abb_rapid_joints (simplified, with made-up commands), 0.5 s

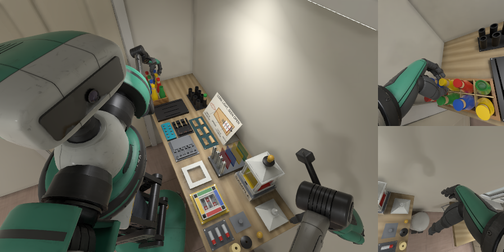R joints 113 40 -103 93 -104 68 -123, 577 -132 384, 0 0 -100, 100 0 0, 96, tips 15 -12 123, 21 106 124, 4 106 125, -13 107 122, -28 104 102. L joints 2 29 102 87 17 -89 -43, 13 762 155, -3 -2 -100, -57 -82 4, 26, tips 15 -26 124, 24 -67 125, 6 -68 126, -10 -42 58, -22 -41 52. Torso joints 363. Base. Camera 254 -248 894, -1 62 -78, 100 3 1
T_ROB_R: MoveAbsJ [113.4,39.9,-103.3,93.2,-103.8,68.1,-122.6], v10, fine, tool0;
T_ROB_R: g_MoveTo 96.0;
T_ROB_R: Set_thumb [15.0,-12.0,123.1];
T_ROB_R: Set_index [21.1,105.7,124.2];
T_ROB_R: Set_middle [4.0,106.3,125.3];
T_ROB_R: Set_ring [-12.5,106.7,121.6];
T_ROB_R: Set_little [-28.1,104.4,102.2];
T_ROB_L: MoveAbsJ [2.5,28.7,101.7,86.9,17.4,-89.3,-42.9], v10, fine, tool0;
T_ROB_L: g_MoveTo 26.2;
T_ROB_L: Set_thumb [14.7,-26.1,124.4];
T_ROB_L: Set_index [23.8,-66.6,125.2];
T_ROB_L: Set_middle [5.6,-68.0,125.8];
T_ROB_L: Set_ring [-10.2,-42.4,58.0];
T_ROB_L: Set_little [-22.1,-40.6,51.8];
Set_torso [362.5];
Set_base [0.0,0.0,0.0];

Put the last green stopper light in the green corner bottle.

T_ROB_R: MoveAbsJ [113.3,39.9,-103.3,93.1,-103.8,68.1,-122.7], v10, fine, tool0;
T_ROB_L: MoveAbsJ [5.2,28.8,98.6,92.1,15.1,-93.6,-39.8], v80, fine, tool0;
T_ROB_L: g_MoveTo 26.5;
T_ROB_L: Set_thumb [14.8,-25.5,124.4];
T_ROB_L: Set_index [23.8,-67.1,125.2];
T_ROB_L: Set_middle [6.5,-67.8,125.8];
T_ROB_L: Set_ring [-10.2,-40.3,65.8];
T_ROB_L: Set_little [-21.4,-39.4,59.1];
Set_base [0.0,-0.1,0.0];
